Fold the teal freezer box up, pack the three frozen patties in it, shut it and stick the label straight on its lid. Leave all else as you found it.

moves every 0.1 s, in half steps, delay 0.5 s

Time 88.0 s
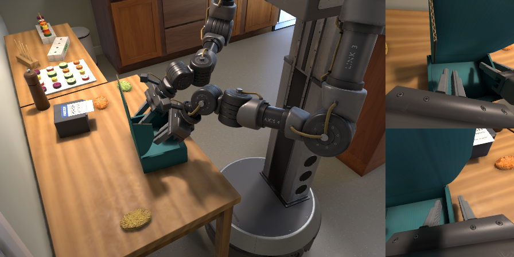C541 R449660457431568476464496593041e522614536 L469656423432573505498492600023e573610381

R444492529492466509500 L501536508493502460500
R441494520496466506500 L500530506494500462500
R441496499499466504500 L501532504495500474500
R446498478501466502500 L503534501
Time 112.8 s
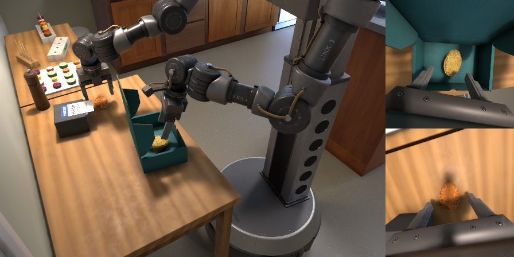C541 R405668498497600507588500548086e477591507 L475652432466594492480501598076e563612397

R501468502508500506500 L519496388496488512500
R500448500511500507496 L487494393497490509500e534498495
R500436500513500506500 L460494401498494507500e503512528
R498440501513500506496 L446494427e475514540
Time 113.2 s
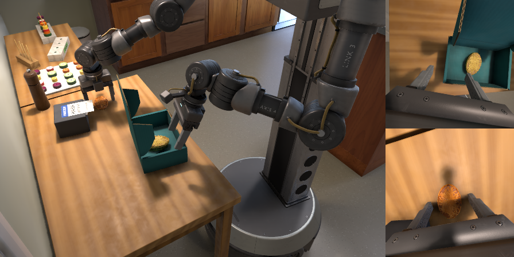C541 R405673498497600506587500548082e475589507 L485649412459590487472501596076e577611381

R500456500512500504500 L450496451e463508529
R500476500507500502496 L467498477
hold
R501498502503500501496
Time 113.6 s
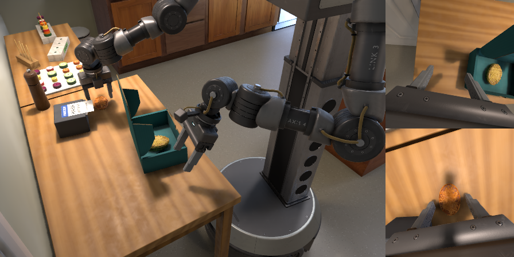C541 R405666498493599511587501548073e479592507 L487648390453586482465500594076e585610378

hold
R500500500500500500496
hold
R500500500500500500496
